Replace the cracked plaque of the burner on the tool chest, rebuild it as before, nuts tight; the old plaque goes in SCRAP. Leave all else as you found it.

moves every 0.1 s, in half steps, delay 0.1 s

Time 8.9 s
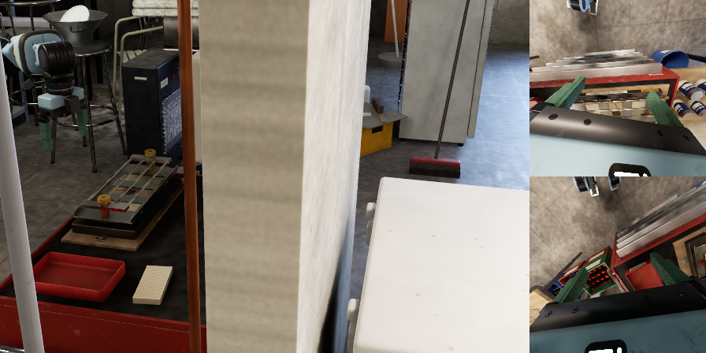C523 R348647568500600500550500587110e294609517 L376655662500600500549500587110e323613717

hold
B501501501
B502504502
B505508504
B507512506
B509515508
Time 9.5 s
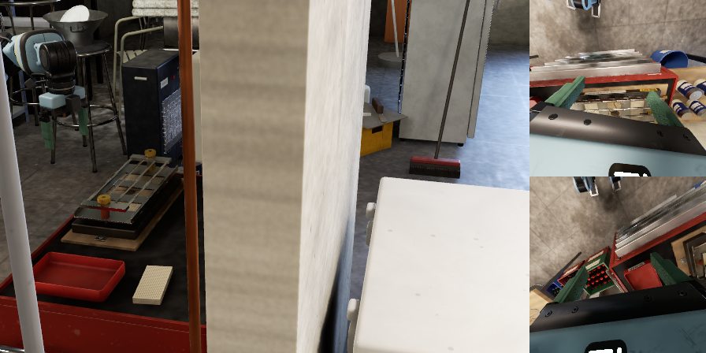C523 R350647570500600500549500587110e298609519 L377655664500600500548500588110e325613720

B512519509
B514522511
B515525513
B517528514
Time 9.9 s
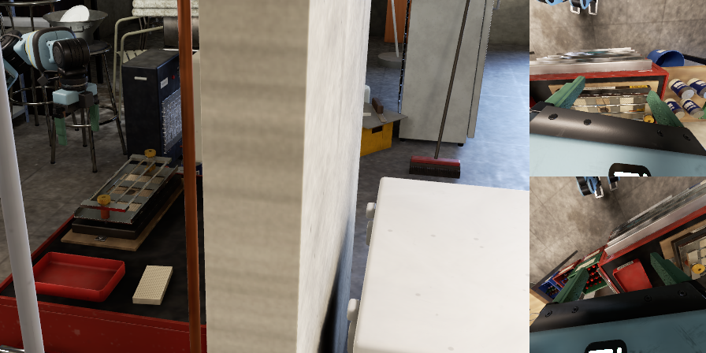C523 R361647579500600500547500588110e311609526 L385655673500600500545500589110e331613728

B518531515
B520533517
B521535518
B521536518
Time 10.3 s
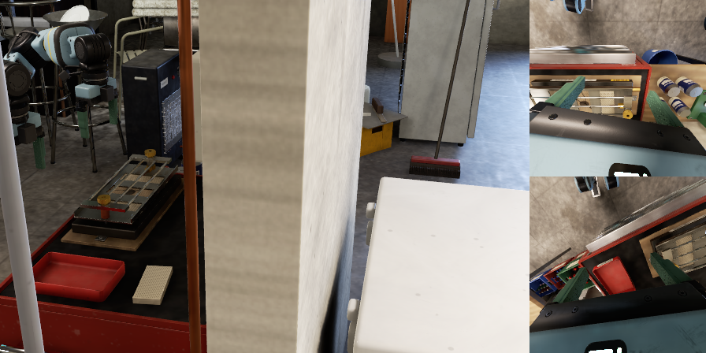C523 R374647590500600500543500590110e324609535 L394655686500600500542500591110e337613737

B522537519
B523538520
B523539519
B523539519
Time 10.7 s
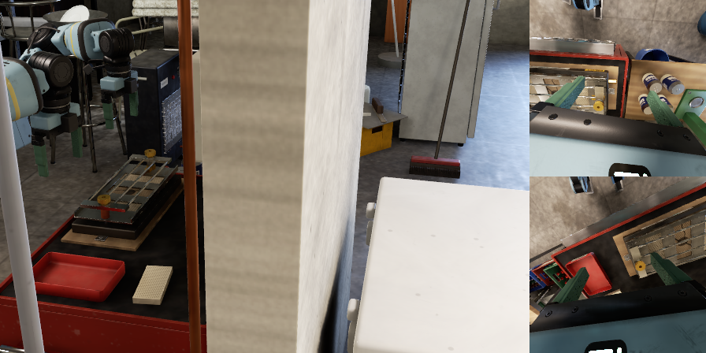C523 R393647610500600500537500593110e350609553 L407655707500600500535500593110e348613755

B523538519
B522537519
B521535518
B520534517
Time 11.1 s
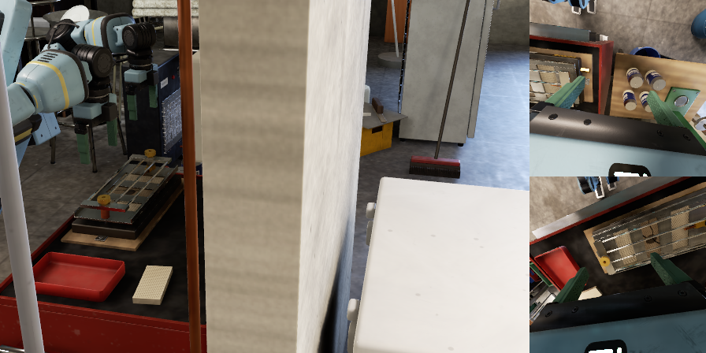C523 R409647628500600500531500595110e369609569 L417655726500600500530500595110e356613771

B519532516
B518530515
B517527514
B515525513
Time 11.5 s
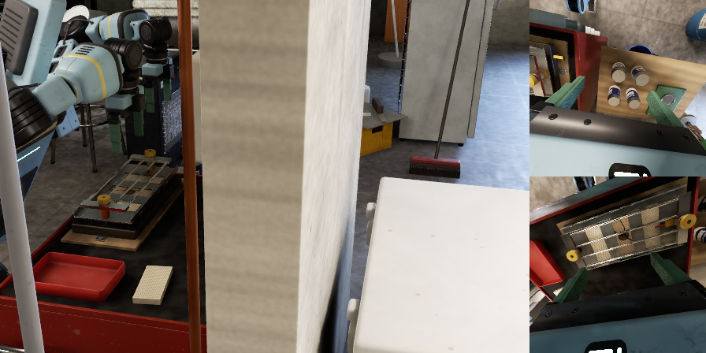C523 R422647644500600500527500596110e384609582 L425655742500600499525501597110e361613783

B513521511
B511518509
B508514507
B506511506
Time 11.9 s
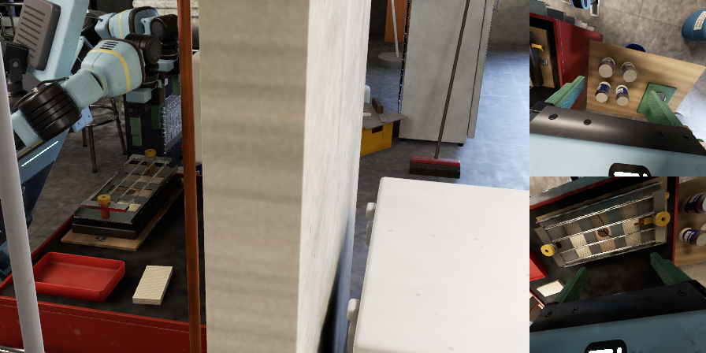C523 R429647654500600500524500597110e392609589 L430655752500600499523501597110e364613790

B504507504
hold
hold
hold
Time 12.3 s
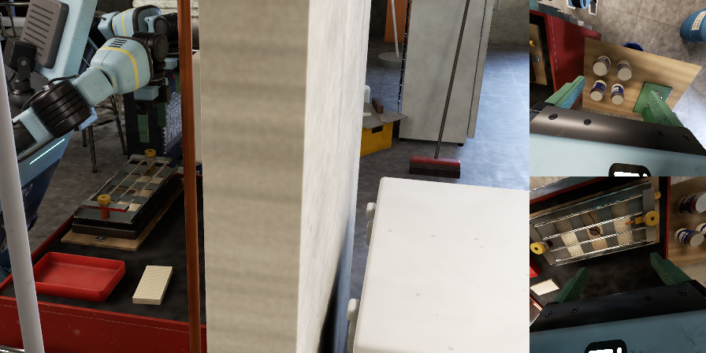C523 R432647659500600500523500597110e395609593 L431655756500600499521501598110e365613793

hold
hold
hold
hold
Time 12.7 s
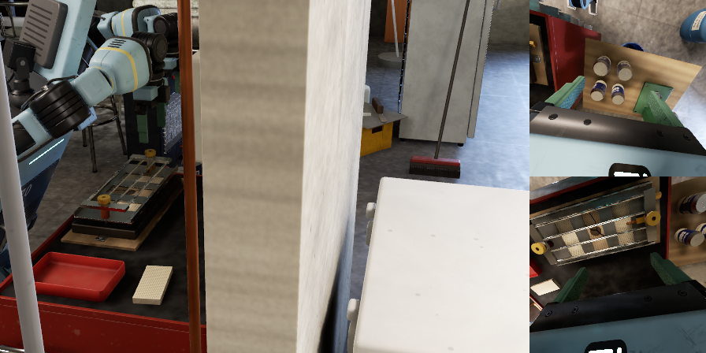C523 R432647658500600500523500597110e395609593 L431655756500600500521500598110e365613793

L499502502498498499500
L498504503496496500500
L497508505493496500500
L497510505492494502500
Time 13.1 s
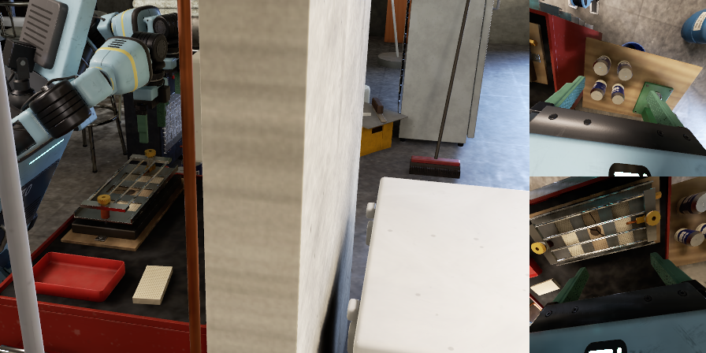C523 R432647658500600500523500597110e395609593 L431655756500600498520502598110e364614794

L497512505490494501500e500534519
L496516502486492500500e499546523
L497520501484492499500e500550522
L499522497484492502500e506554520
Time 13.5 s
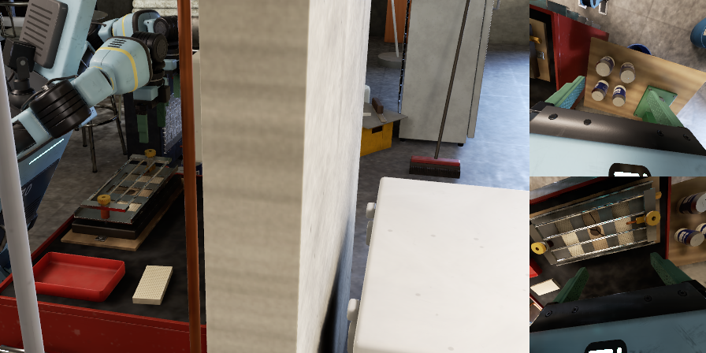C523 R432647658500600500523500597110e395609593 L430659757500599488514512598110e364624799

L501522491483494504500e511558519
L503524485481494504500e515562517
L504526476481496504500e522564514
L506524468481498504500e528568511
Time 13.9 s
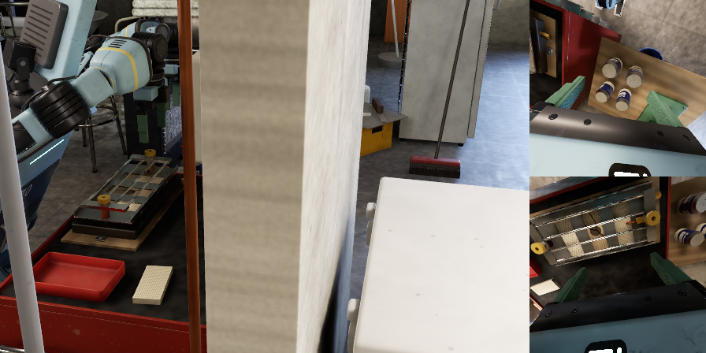C523 R432647658500600500523500597110e395610593 L430663755499597476510524597110e366634802

L509522460481502504500e540570504
L511520450482504505500e549566498
L513516444485506505500
L512508437488508504500e563552484
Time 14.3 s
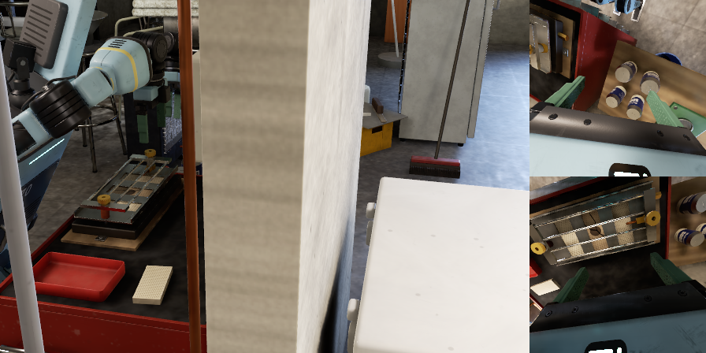C523 R432647658500600500523500597110e395609593 L432668746496593463510538592110e374649803

Re500494500 L510504430491512503500e570544476
L508498424493514503500e576532468
L505496422498516503500e576520463
L501490425502516501500e574512460
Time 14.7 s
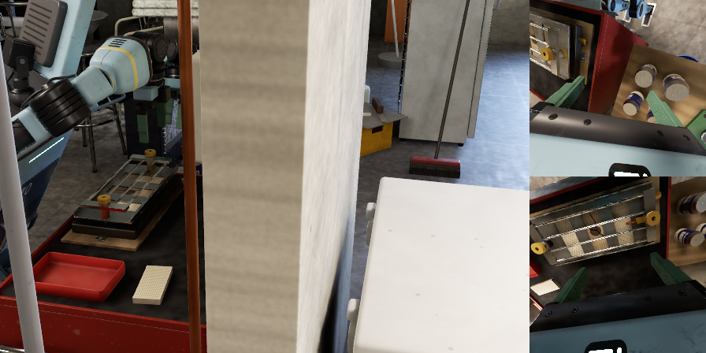C523 R432648658500600500523500597110e395609593 L435669728489590457517544588110e393659796

L497488424507518500500e576498452
L493486426510518499500e570486450
L491482430512516496500e564476449
L489482436514516493500e561474446
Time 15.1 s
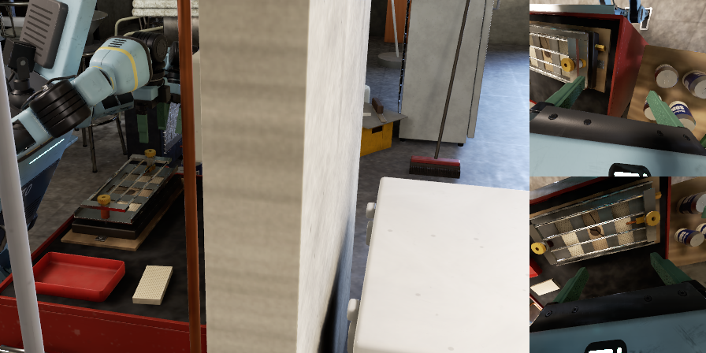C523 R432647658500600500523500597110e395609593 L434666714484592464528540587110e406658788

L486484441517514492500e555466445
L484482447517512492500e544460450
L485482452516512489500e537456450
L486486460518510490500e533458452
